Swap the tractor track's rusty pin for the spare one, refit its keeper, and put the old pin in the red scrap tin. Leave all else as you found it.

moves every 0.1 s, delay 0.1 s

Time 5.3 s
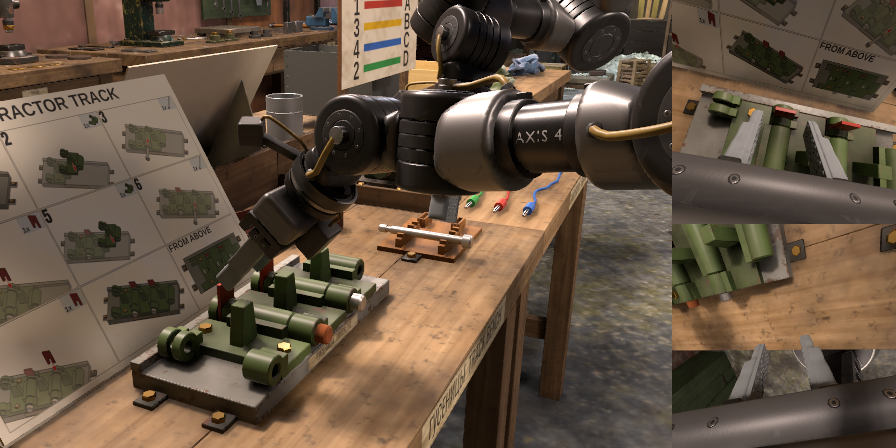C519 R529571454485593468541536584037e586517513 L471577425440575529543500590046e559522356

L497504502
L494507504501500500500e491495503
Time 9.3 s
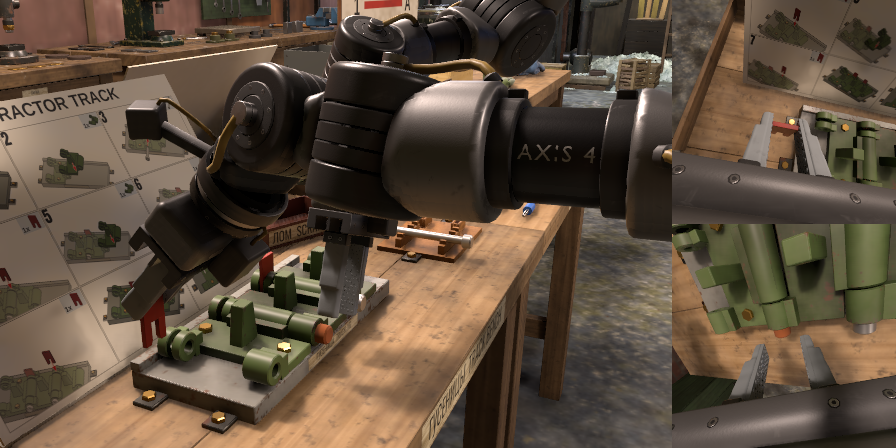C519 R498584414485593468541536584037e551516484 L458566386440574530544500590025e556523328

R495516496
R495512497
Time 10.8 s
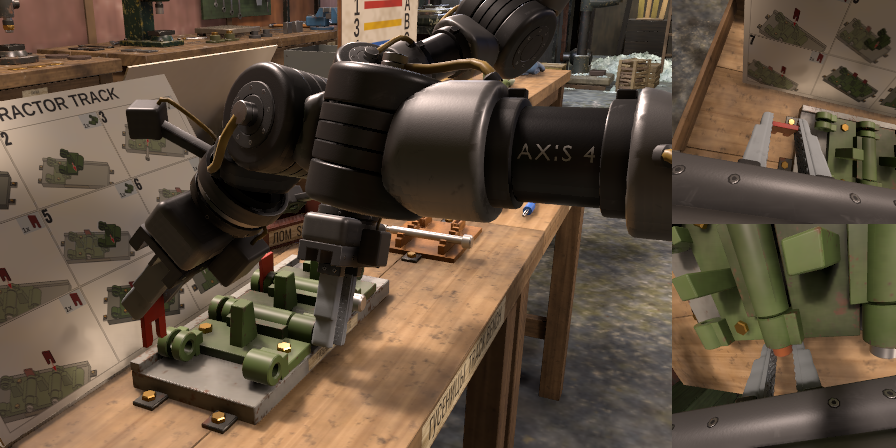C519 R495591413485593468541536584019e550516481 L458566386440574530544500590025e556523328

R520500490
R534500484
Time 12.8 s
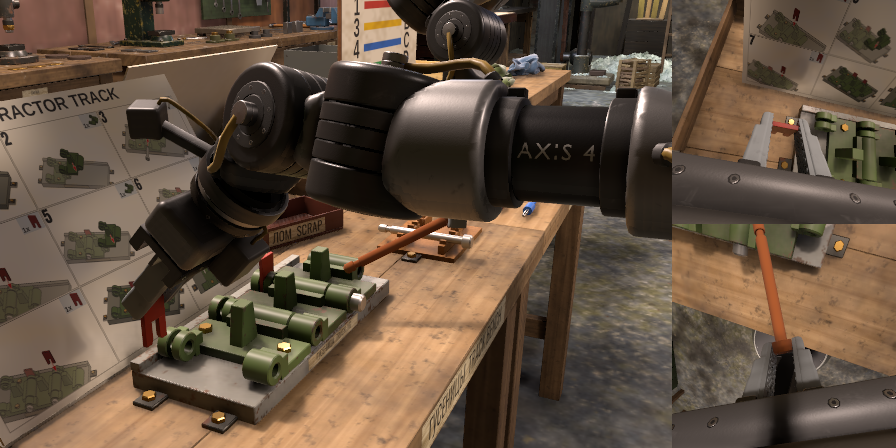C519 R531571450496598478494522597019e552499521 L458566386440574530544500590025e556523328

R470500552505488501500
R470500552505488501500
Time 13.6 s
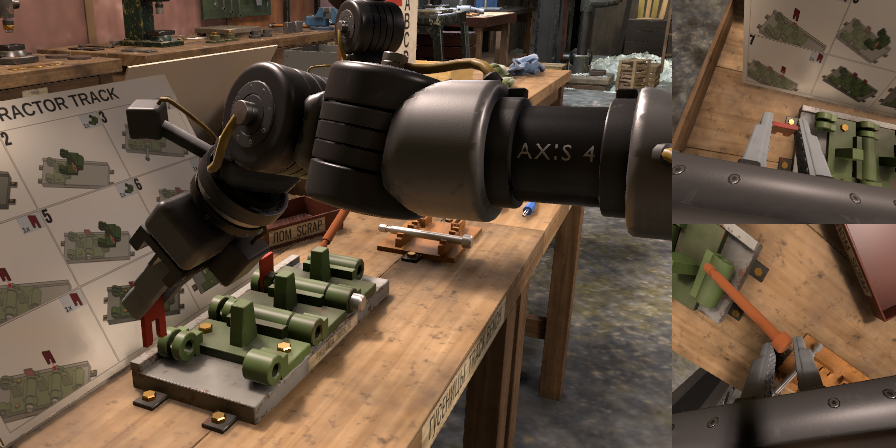C519 R506572492500599488461511591021e551482535 L458566386440574530544500590025e556523328

R470502551505488501500
R471505551505488501500
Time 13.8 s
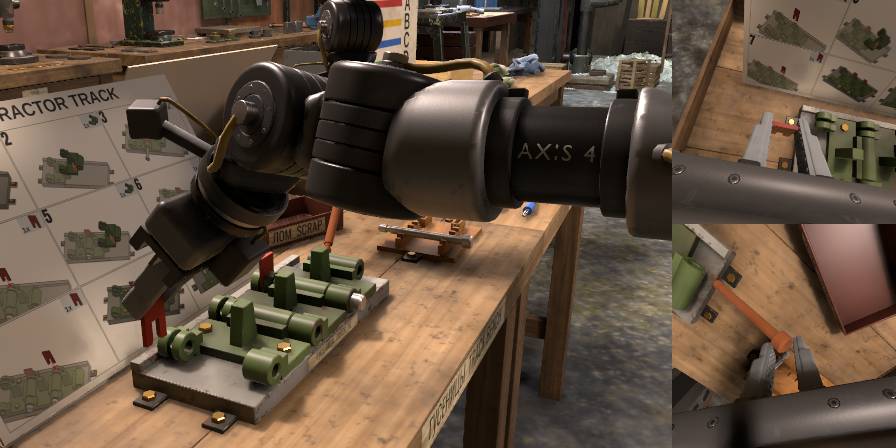C519 R500572502500600492453507588022e549480536 L458566386440574530544500590025e556523328

R472512548505487501500
R474522544505487501500
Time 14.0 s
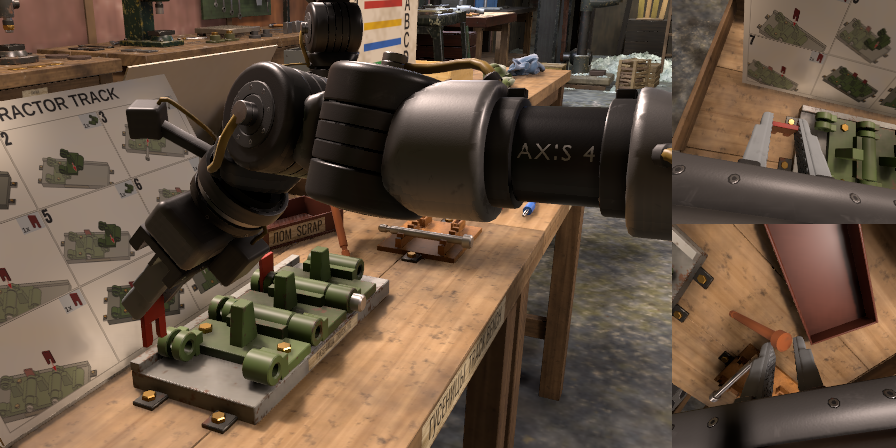C519 R494574513500600495445505584021e546478535 L458566386440574530544500590025e556523328

R480526535505489501500
R486522524504492501500
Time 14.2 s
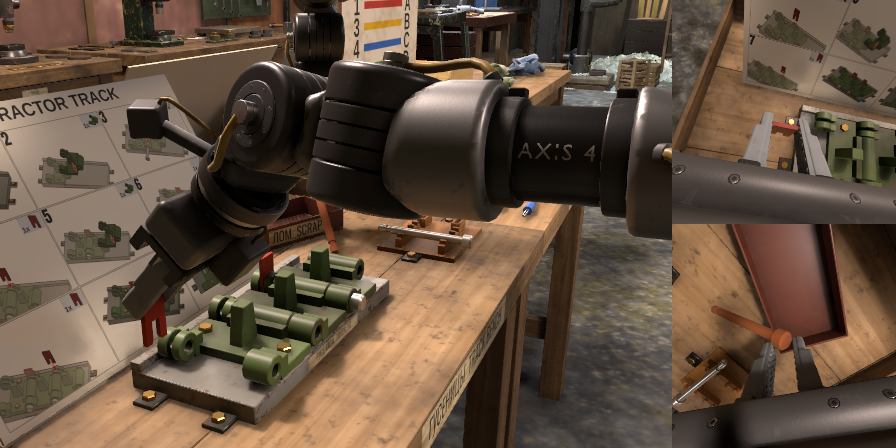C519 R489579521500600497438502579020e542478531 L458566386440574530544500590025e556523328

R492514514502495501500
R497507505
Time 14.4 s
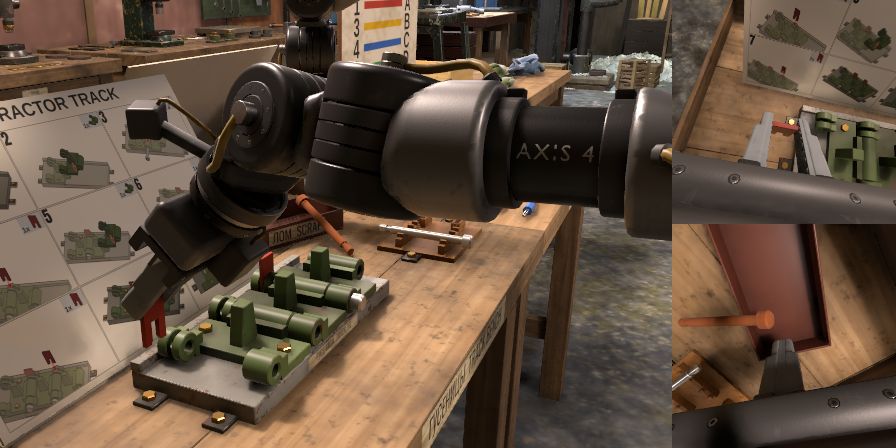C519 R487583526500600499434500575000e539480527 L458566386440574530544500590025e556523328

R501498499500500500500
hold
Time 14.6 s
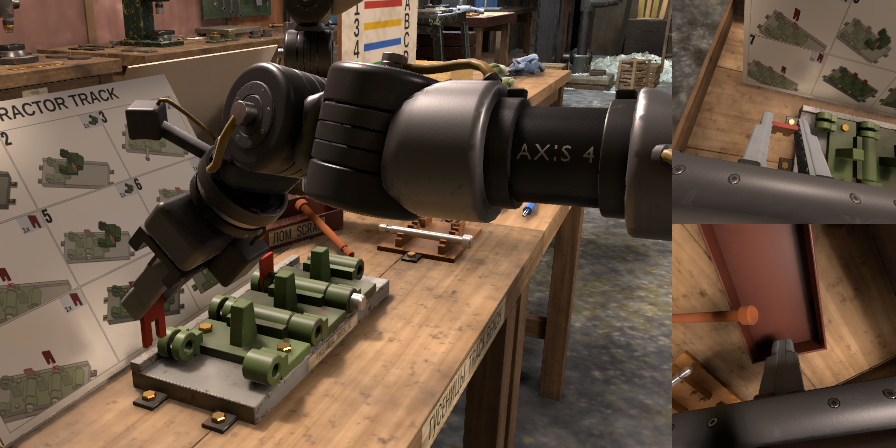C519 R486583526500600500434500575000e537480525 L458566386440574530544500590025e556523328

hold
hold
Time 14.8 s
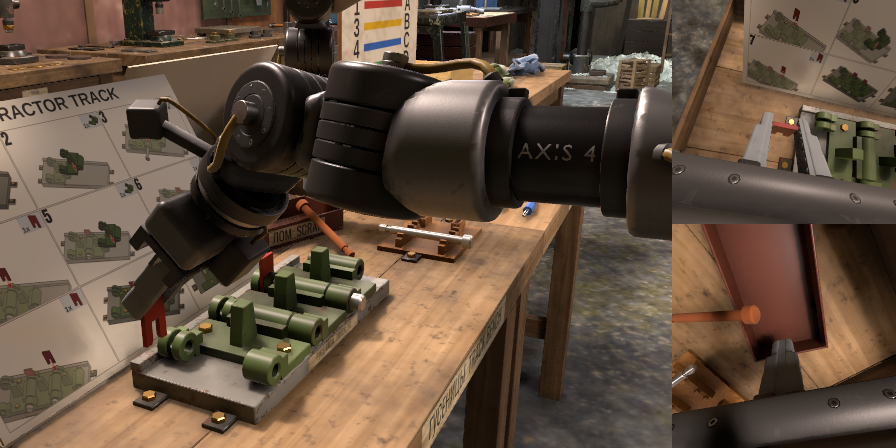C519 R487582526500600499434500575000e538480526 L458566386440574530544500590025e556523328

hold
hold
R501499497501505501530
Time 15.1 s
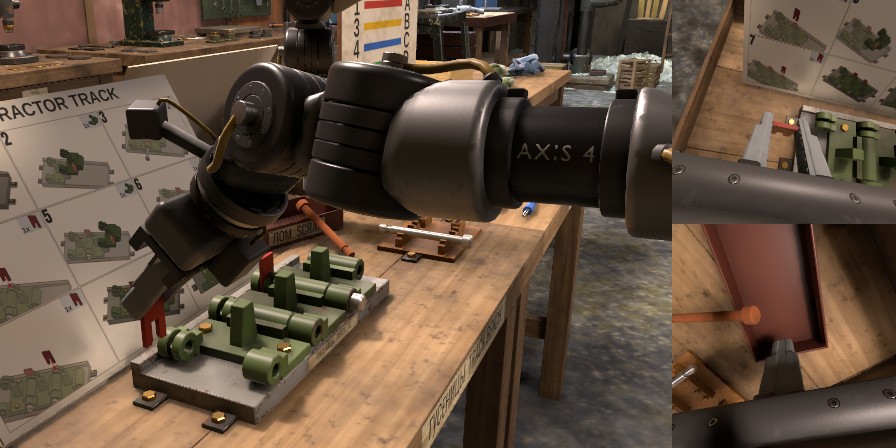C519 R487583526500600499434500575000e538480526 L458566386440574530544500590025e556523328

R502497494502511502500
R503495491503521503500
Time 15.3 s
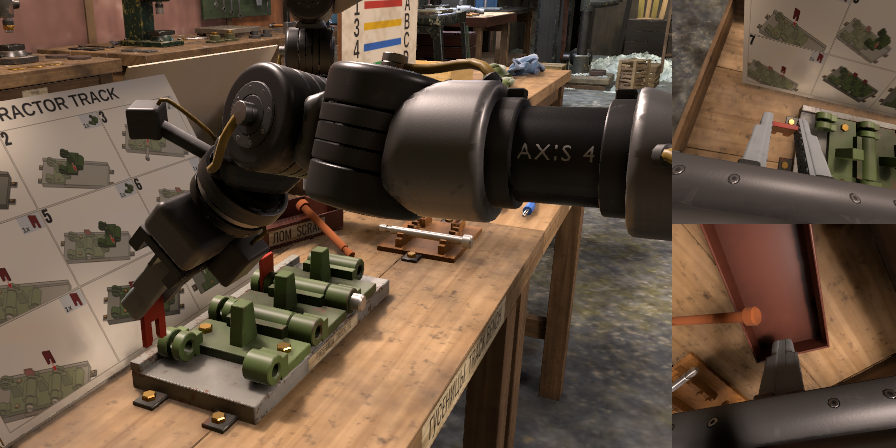C519 R487582525499600500437499578000e538480526 L458566386440574530544500590025e556523328

R504494487504529504500
R505493483504534505500
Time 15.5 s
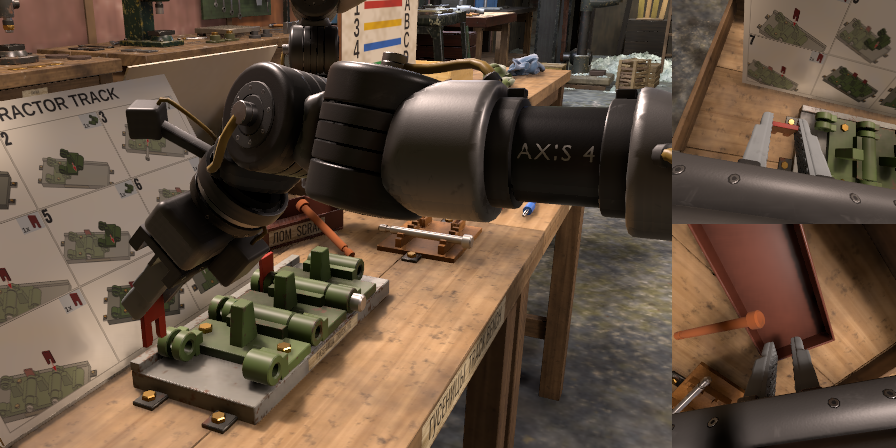C519 R487581523497600503451496587025e541481528 L458566386440574530544500590025e556523328

R506493479504535506500
R507495478503536507500
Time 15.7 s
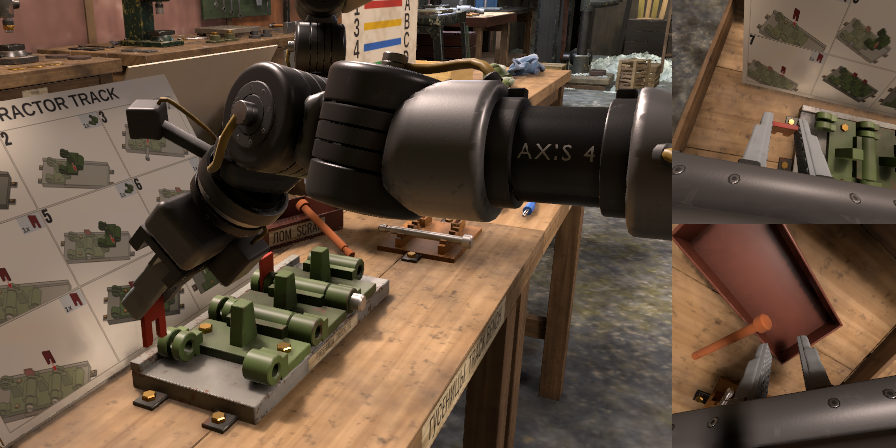C519 R489580519495600507473492596030e544482530 L458566386440574530544500590025e556523328

R507498479503537508500
R506501481502537509500
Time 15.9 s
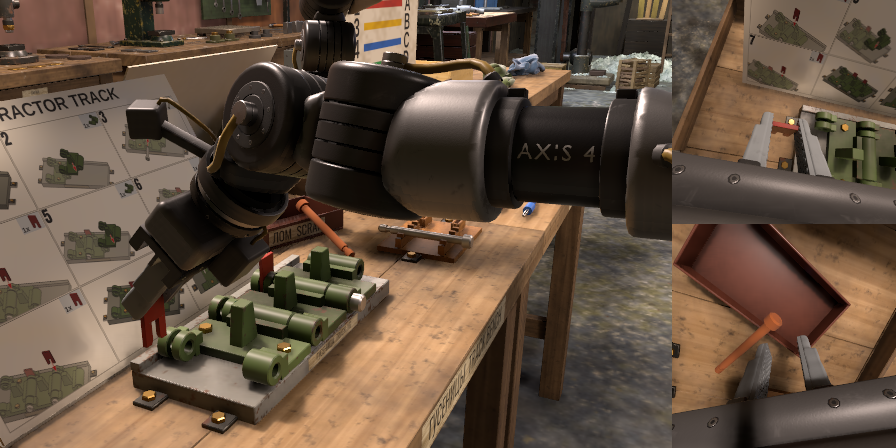C519 R490579515492599511498489599030e546484530 L458566386440574530544500590025e556523328

R505503480502536509500e507514494
R506506479501536510500e506516491
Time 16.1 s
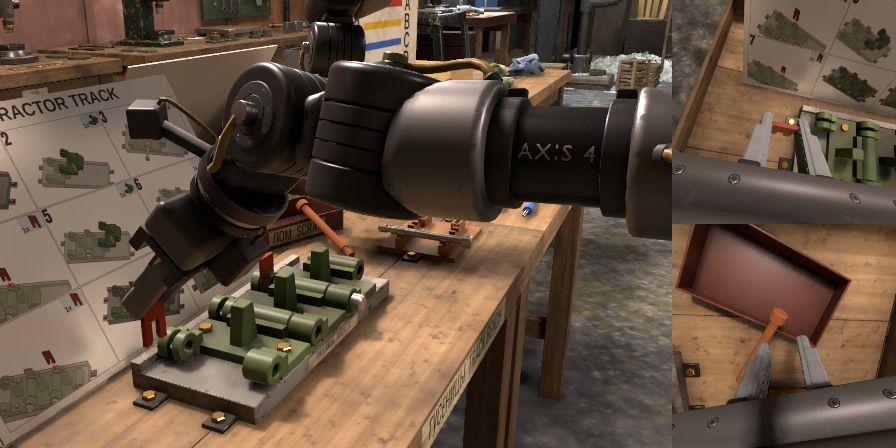C519 R491579511489598515524488596030e549488530 L458566386440574530544500590025e556523328

R506509478501535511500
R506510480501535511500
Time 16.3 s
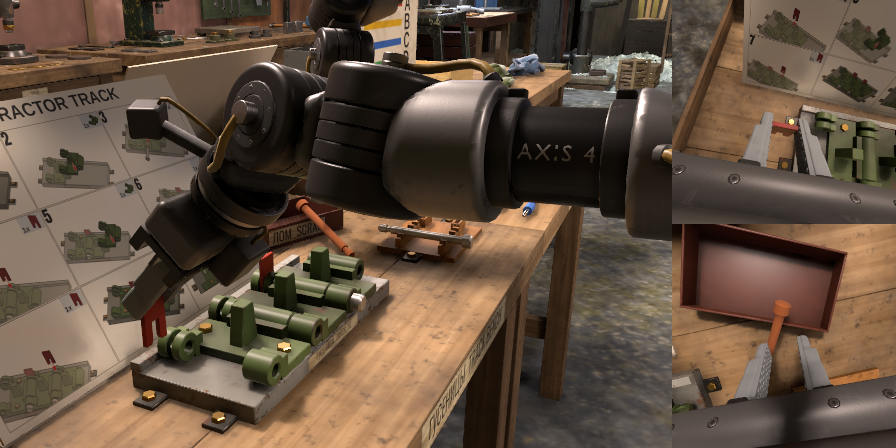C519 R492581507486597519548490587030e550491528 L458566386440574530544500590025e556523328

R505509483500532511500
R503507488500524509500
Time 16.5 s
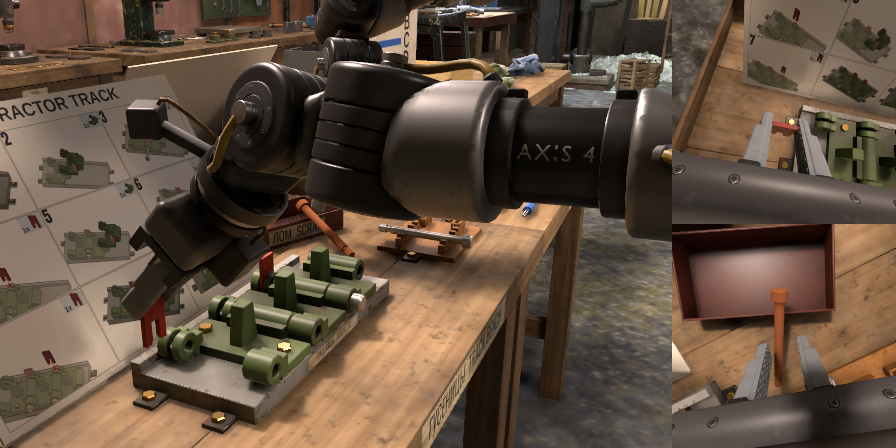C519 R493583503484596523568494573030e551495525 L458566386440574530544500590025e556523328

R502505492500516506500
R501503496500508503500
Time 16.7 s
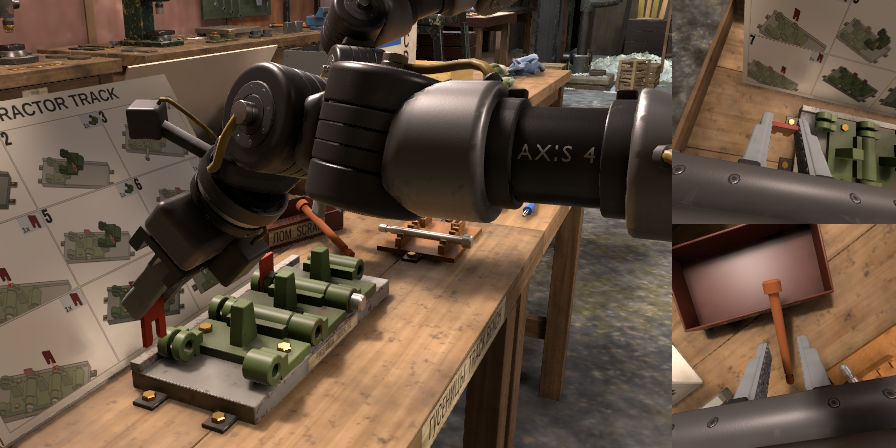C519 R494584501482595526579498562030e553498523 L458566386440574530544500590025e556523328

hold
hold
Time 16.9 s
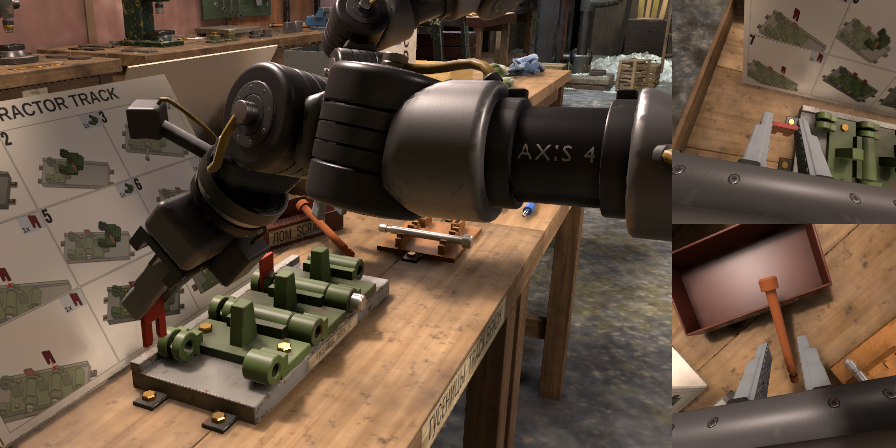C519 R494584500482595526582500558030e554500522 L458566386440574530544500590025e556523328

hold
R499504502
R498508503500499500500
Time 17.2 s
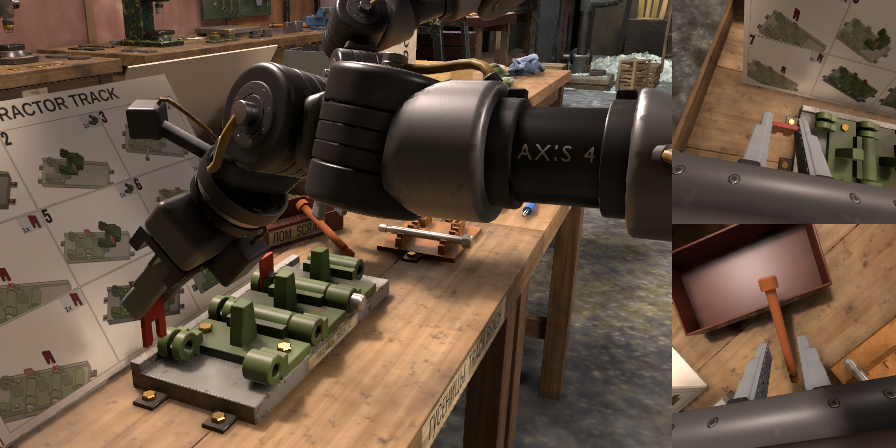C519 R494585500481595526581500558030e554500522 L458566386440574530544500590025e556523328

R497513503
R496516504
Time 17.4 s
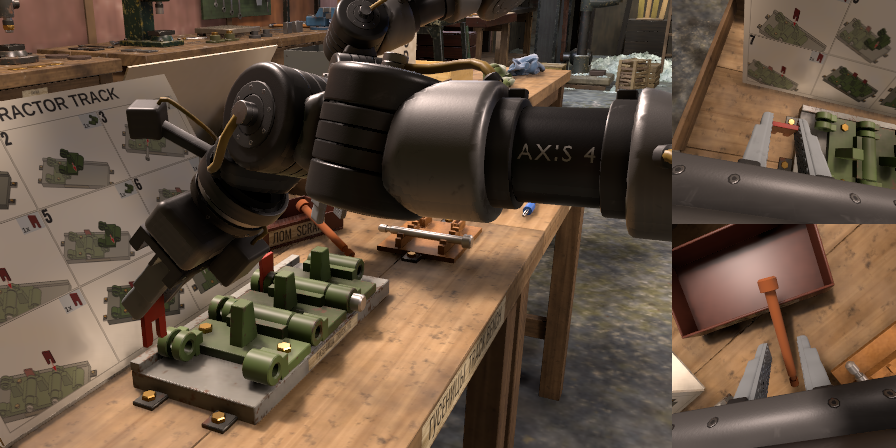C519 R494587501481595526581500559030e554500522 L458566386440574530544500590025e556523328

R497515504
R497511503
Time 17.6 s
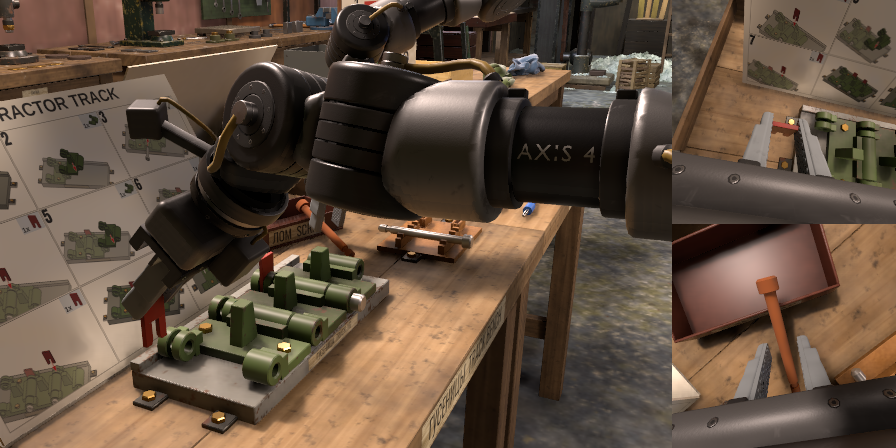C519 R493590502482595526581500559030e554500521 L458566386440574530544500590025e556523328

R499506502
hold
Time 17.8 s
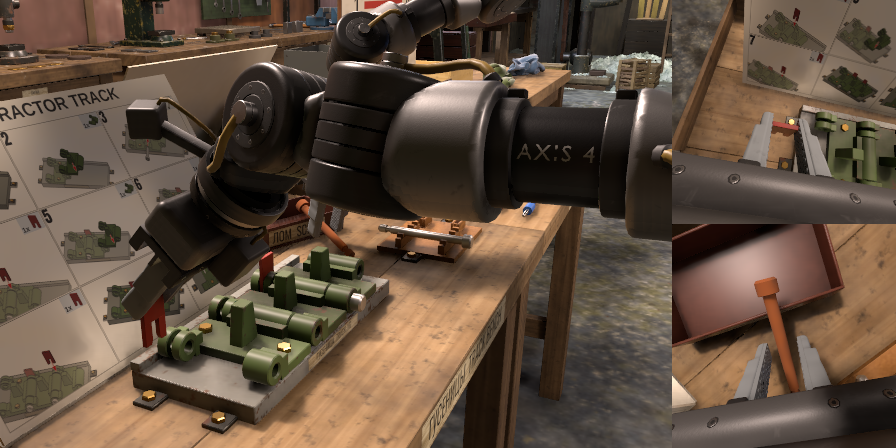C519 R492592502481595526581500559030e554501520 L458566386440574530544500590025e556523328

hold
hold
R500500500500500501470
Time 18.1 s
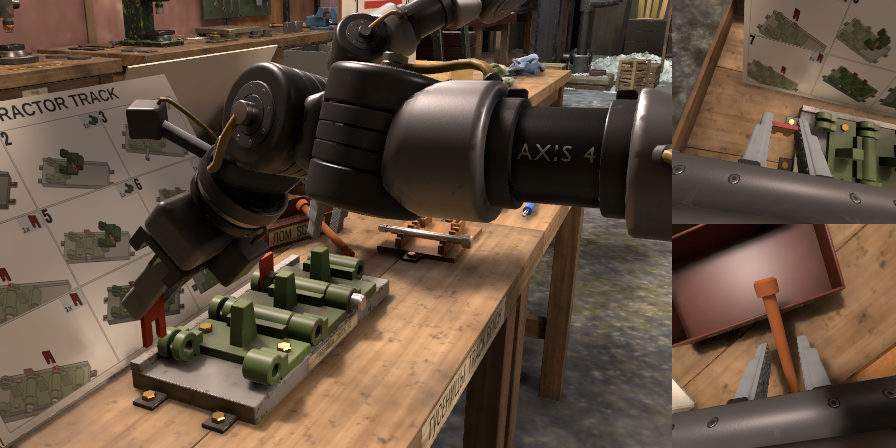C519 R492592502481595526581500559030e554501520 L458566386440574530544500590025e556523328

hold
hold
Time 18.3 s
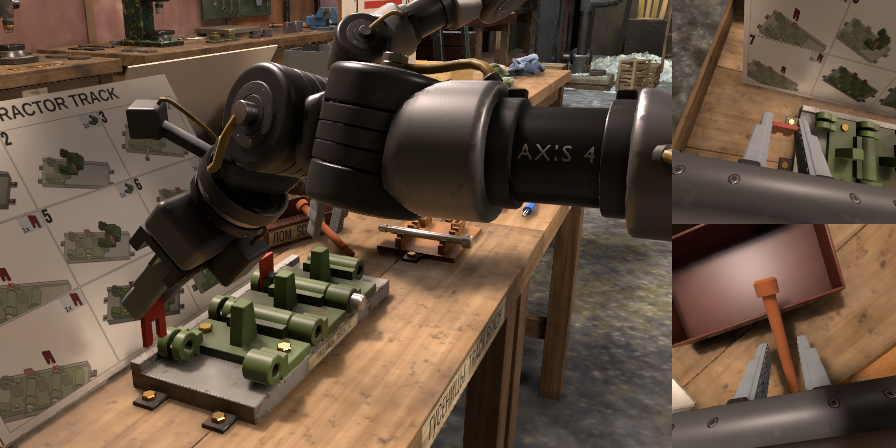C519 R492592502481595526581500559030e554501520 L458566386440574530544500590025e556523328

hold
hold
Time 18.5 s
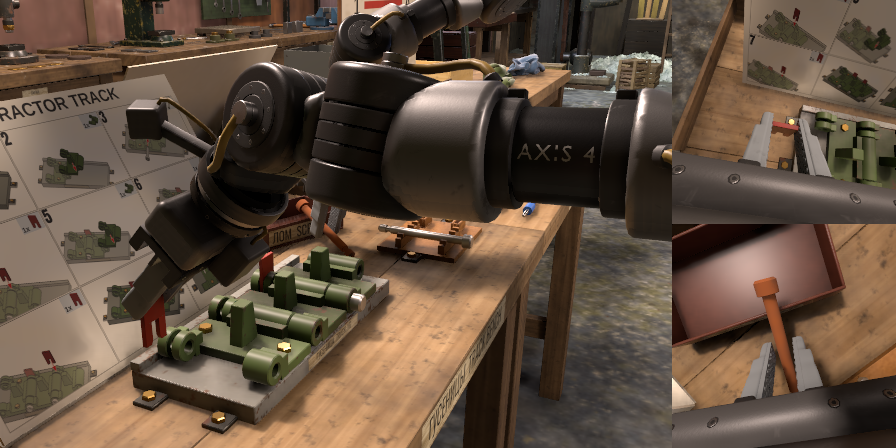C519 R492593502481595526581500559014e554501520 L458566386440574530544500590025e556523328

hold
R500498500
R500492500
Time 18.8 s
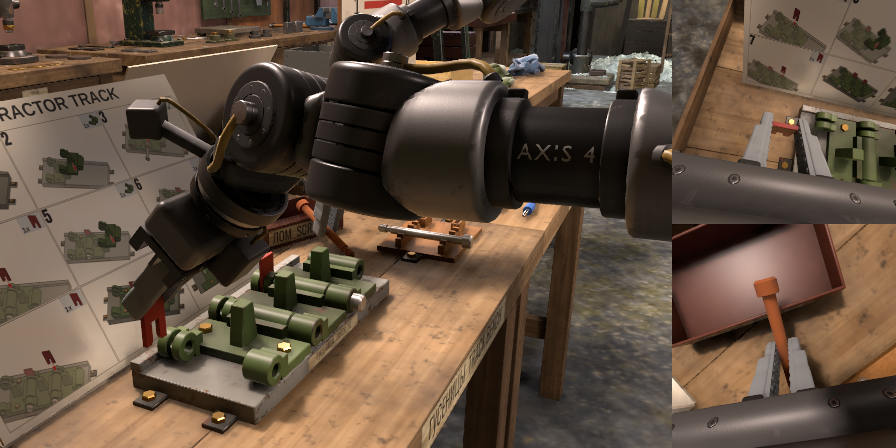C519 R492593502481595526581500559012e554501520 L458566386440574530544500590025e556523328

R498485501500497499500
R495480504500486495500
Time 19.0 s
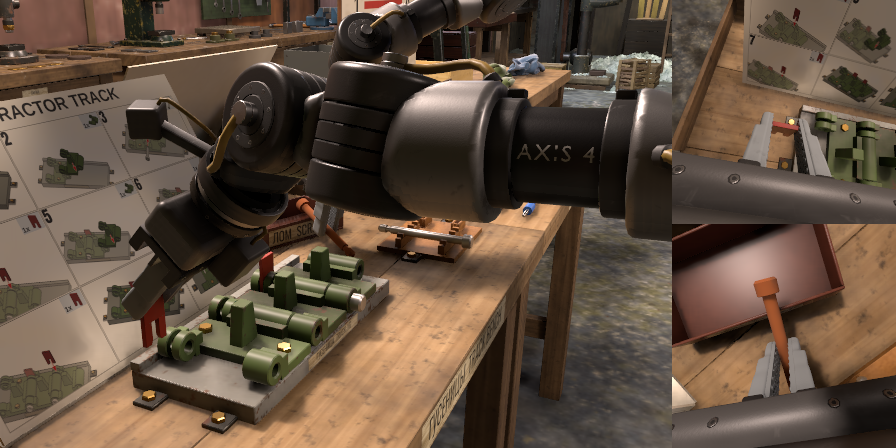C519 R492592502481595526581500559012e554501521 L458566386440574530544500590025e556523328

R491478507501474490500
R488480509500466488500
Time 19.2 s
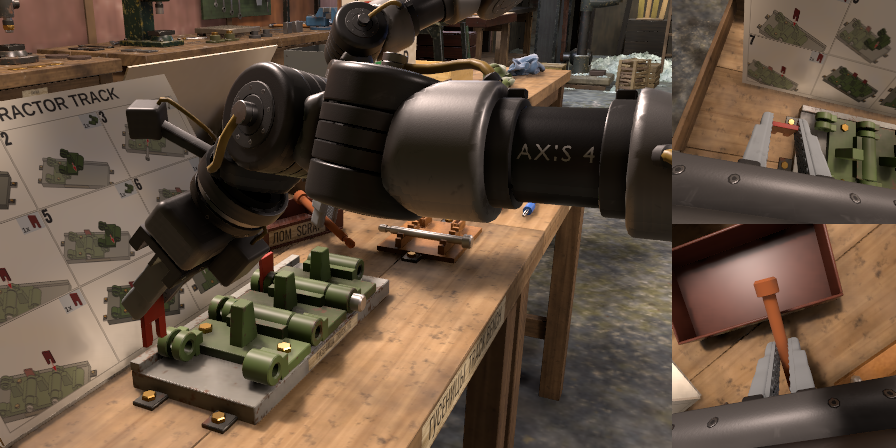C519 R492588503481595525576499564012e553499522 L458566386440574530544500590025e556523328

R486485510500464487500
R486490512499463488500
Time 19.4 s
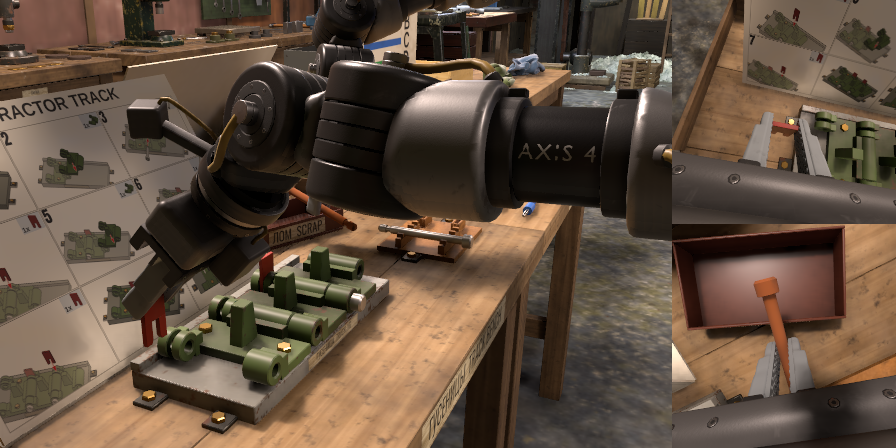C519 R489584505484596521559493580012e550495524 L458566386440574530544500590025e556523328

R486493511499463489500
R487495511498463491500
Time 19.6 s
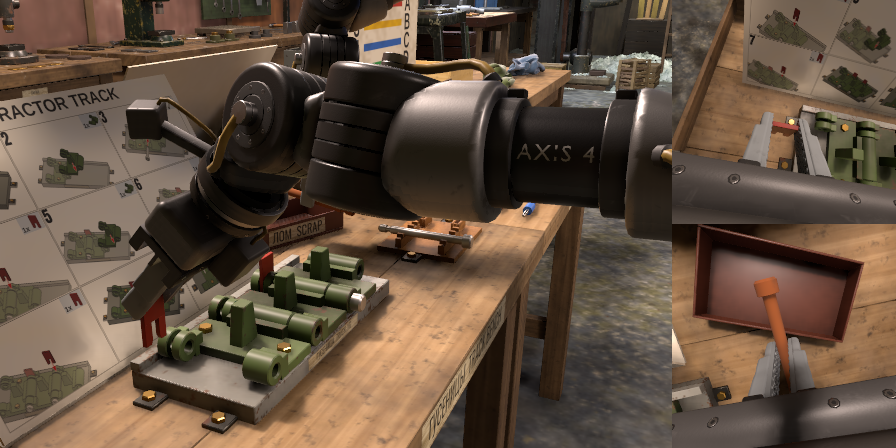C519 R486582507487598517536489593012e546491524 L458566386440574530544500590025e556523328

R486496511498462491500
R485500512497462492500
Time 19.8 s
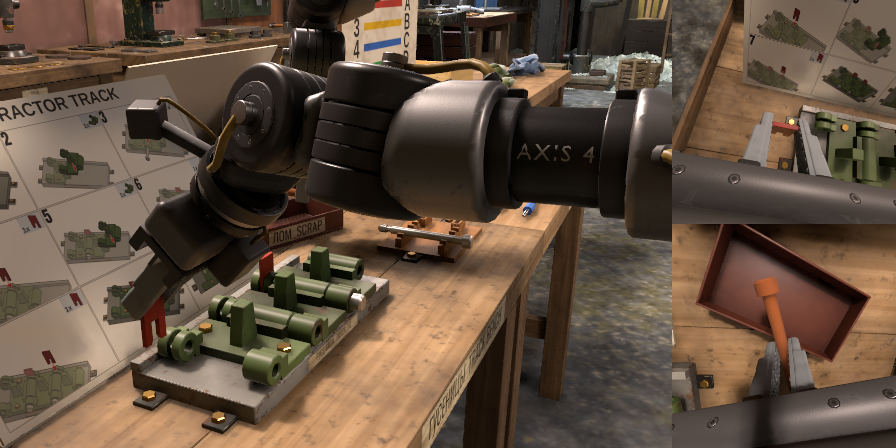C519 R484581509490599512510488599012e542488524 L458566386440574530544500590025e556523328

R485503512497462493500
R486507510496463494500
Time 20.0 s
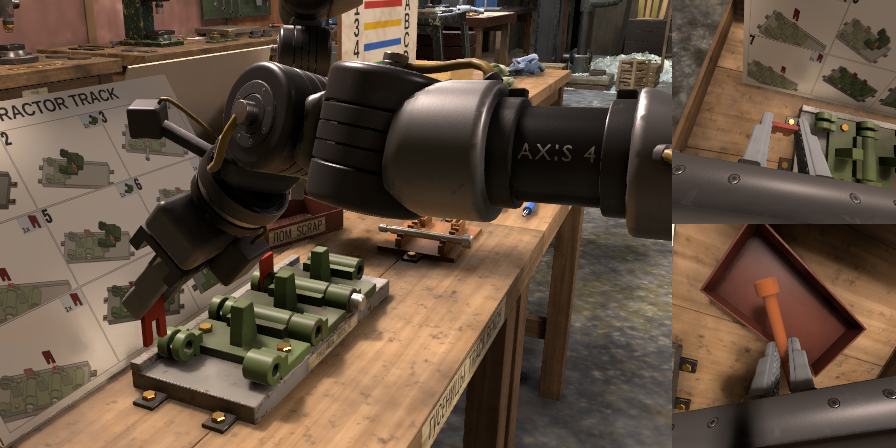C519 R481581512494599508483491598012e538485522 L458566386440574530544500590025e556523328

R488509509496465495500
R491508507497473496500
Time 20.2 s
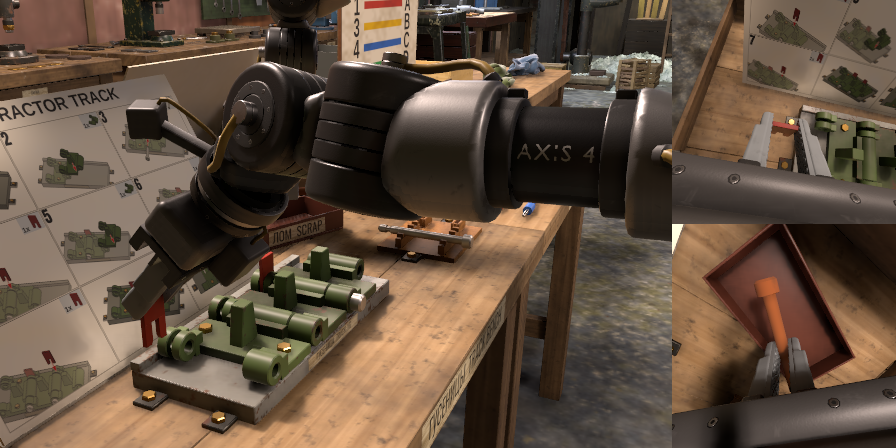C519 R478582514497600504457495590012e533483518 L458566386440574530544500590025e556523328

R495505505498482498500
R497502503499491499500
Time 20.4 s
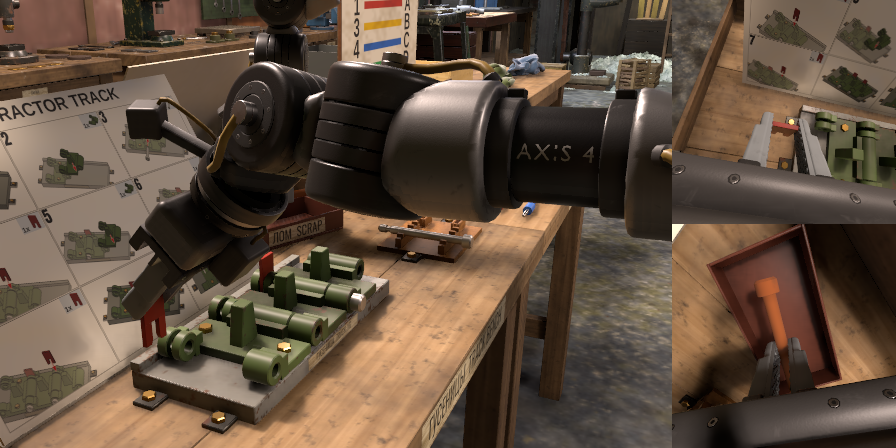C519 R476584515499600500440499580012e528482511 L458566386440574530544500590025e556523328

R499501501500496500500
hold
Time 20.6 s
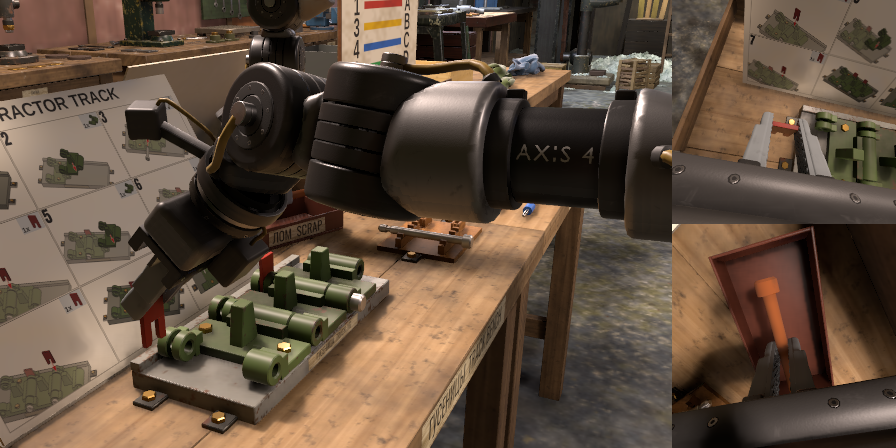C519 R475585516500600499434500575012e525482508 L458566386440574530544500590025e556523328

hold
R501506500
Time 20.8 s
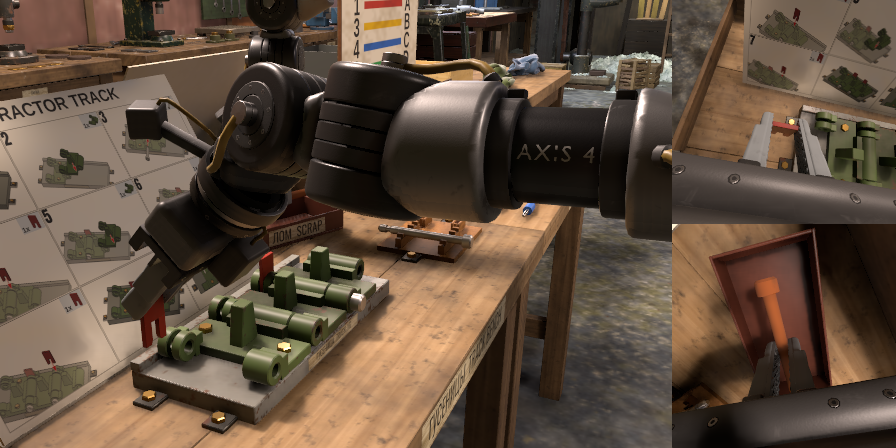C519 R475585516500600500433500574012e525482507 L458566386440574530544500590025e556523328

R501513500500501500500
R500516499501501500500
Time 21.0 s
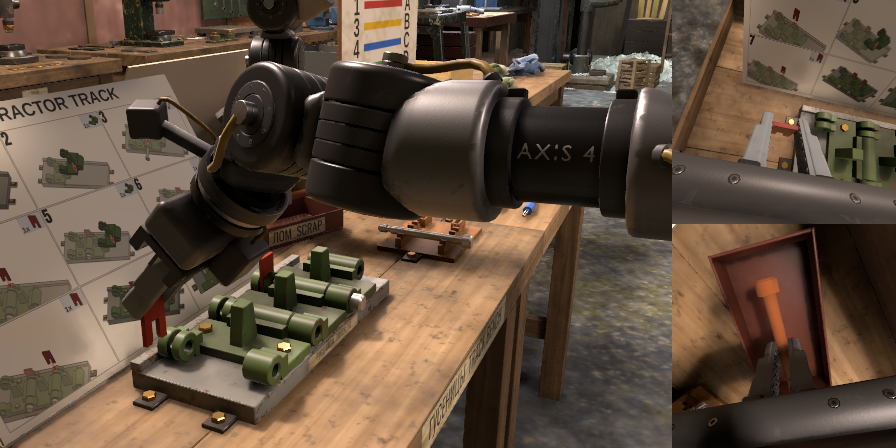C519 R475586516500600500433500574012e525482506 L458566386440574530544500590025e556523328

R498513500e494509471 Le500499500
R498513501e499508481
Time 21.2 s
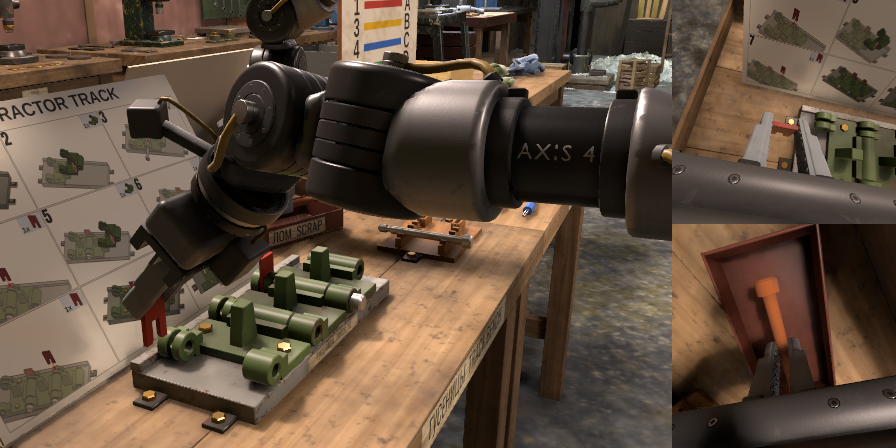C519 R475589516500600500433500575012e523485499 L458566386440574530544500590025e556523328

R499513501e502508484
R504517501e506515488
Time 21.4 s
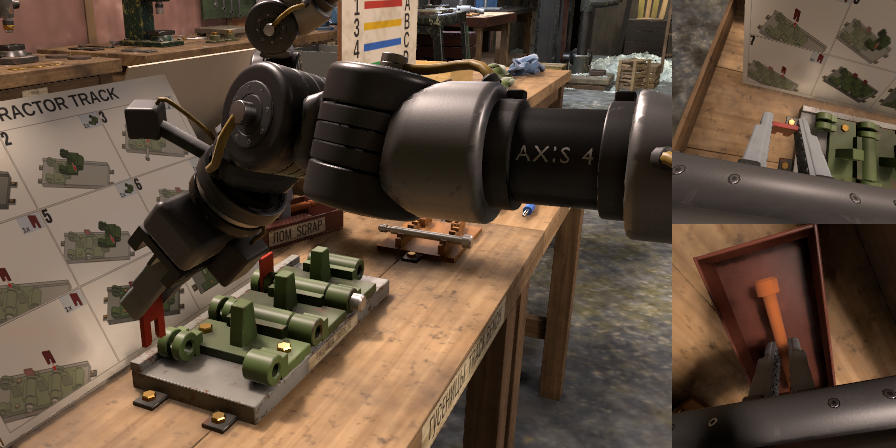C519 R474591516498600501434498575012e522485496 L457566386440574530544500590025e556523328

R503512500
R501507500
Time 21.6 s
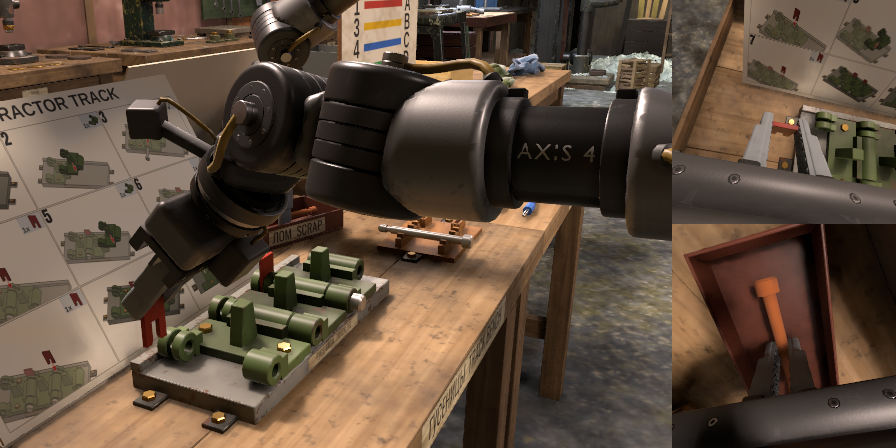C519 R475594516500600500433500575012e523488493 L458566386440574530544500590025e556523328

hold
R500500501500500500500
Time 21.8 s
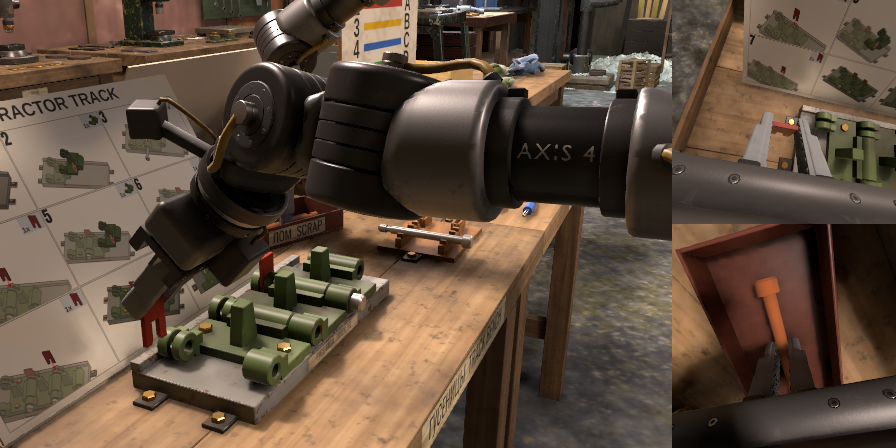C519 R475596516500600500433500575012e524490492 L458566386440574530544500590025e556523328

hold
hold
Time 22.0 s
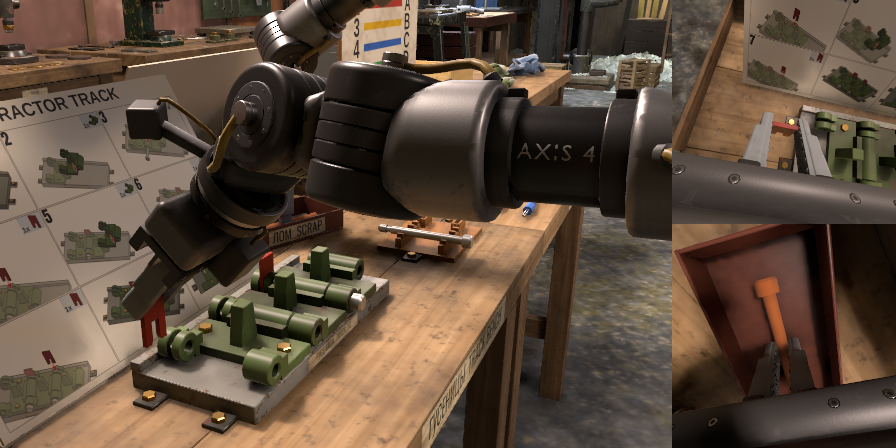C519 R475596516500600500433500575012e524490492 L458566386440574530544500590025e556523328

R500500500500500500525
hold
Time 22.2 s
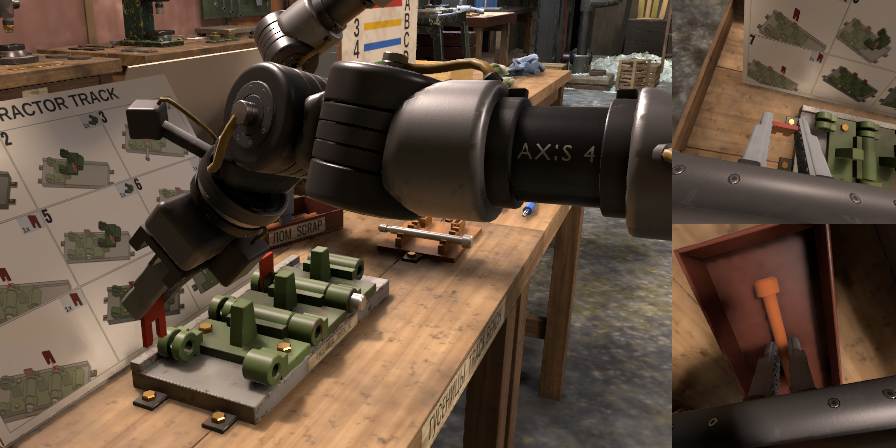C519 R475596516500600500433500575012e524490492 L458566386440574530544500590025e556523328

hold
hold
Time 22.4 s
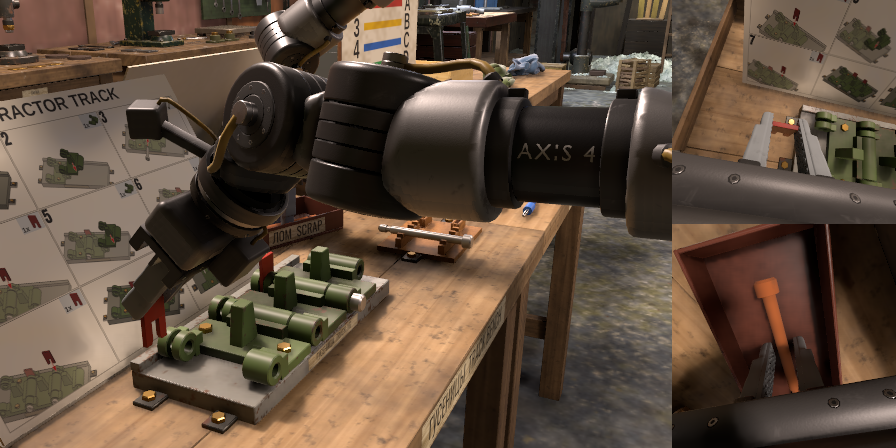C519 R475596516499600500433500575029e524490492 L458566386440574530544500590025e556523328

hold
R500495500
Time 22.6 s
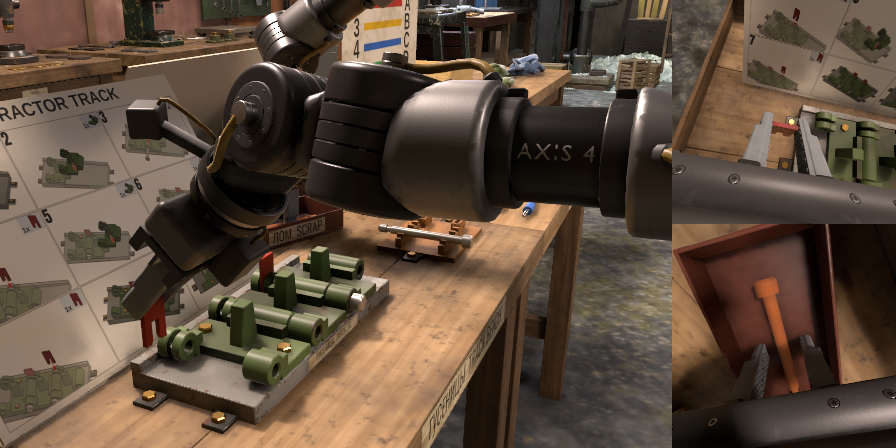C519 R475596516500600500433500575037e524490492 L458566386440574530544500590025e556523328

R500488500e494490504
R503485500500501500500e495484516
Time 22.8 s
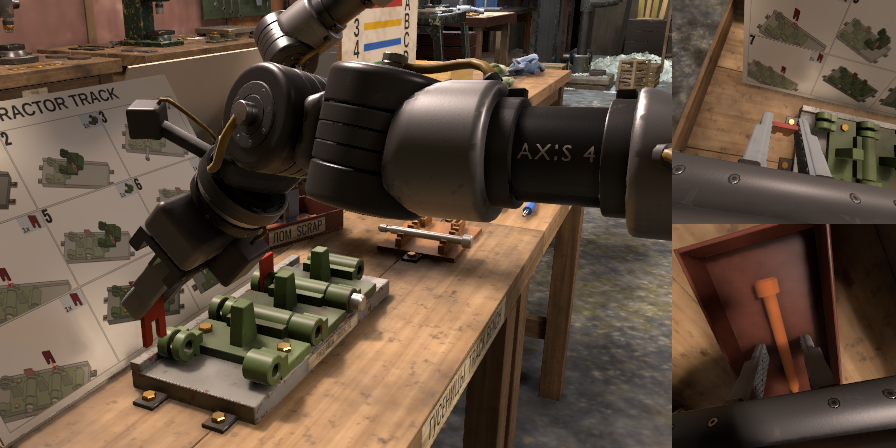C519 R475596516500600500433500575037e524490493 L458566386440574530544500590025e556523328

R506483498500501499500e501481533
R505481498e507481543
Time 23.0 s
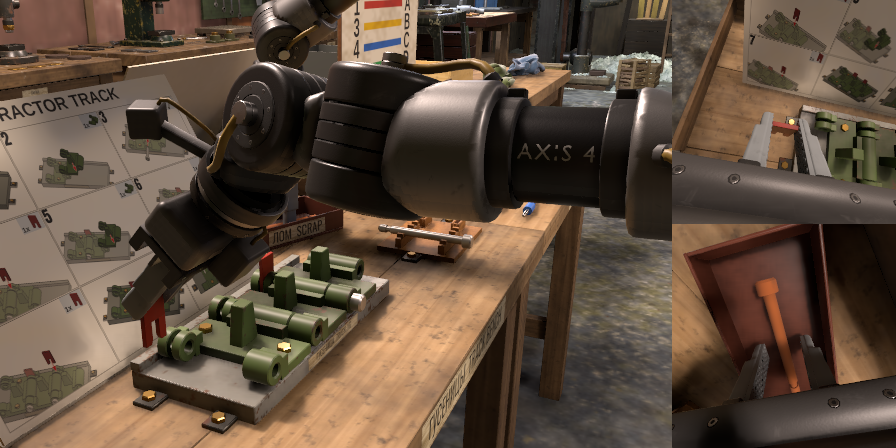C519 R475593516499600500434499575037e523487495 L458566386440574530544500590025e556523328

R503480498499501500500e510486541
R504482498
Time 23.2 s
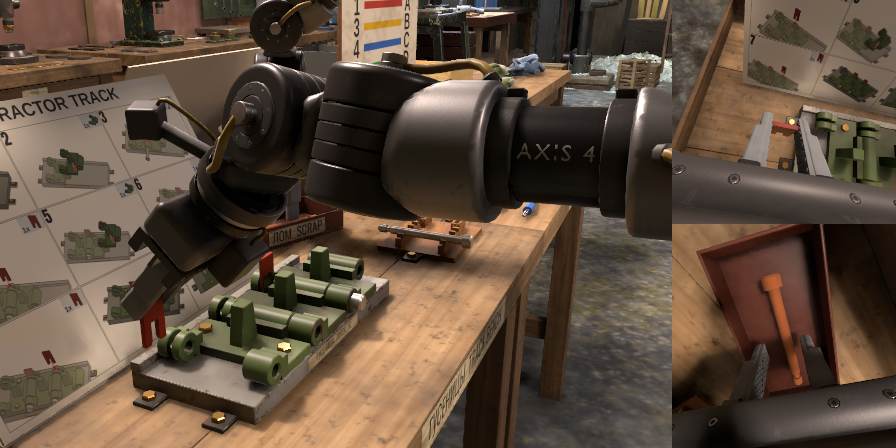C519 R476589516500600500434500575037e524483504 L458566386440574530544500590025e556522328

R505483497500502500500
R518488492499511499500
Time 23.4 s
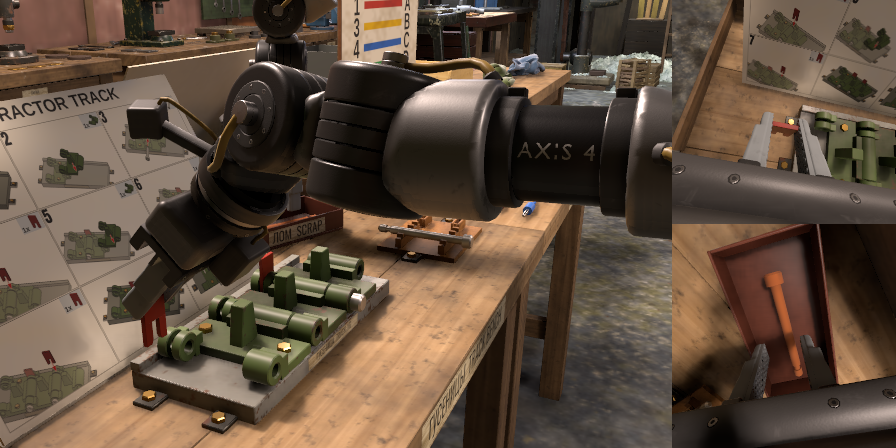C519 R477586516500600500435500576037e527480511 L458566386440574530544500590025e556523328

R535493485498522499500
R548497482497528500500
